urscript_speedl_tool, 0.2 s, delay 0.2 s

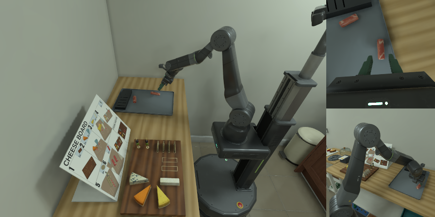R -5 702 1114, -49 86 13, 26 0 97, 42. Base. Camera 782, 1 63 77, 100 -2 0

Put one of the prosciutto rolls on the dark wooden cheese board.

speedl(in_tool([0.005, 0.001, 0.059, 0.00, 0.00, 0.00]), a=5)
rq_move(158)
set_base([0.000, 0.000, 0.00])
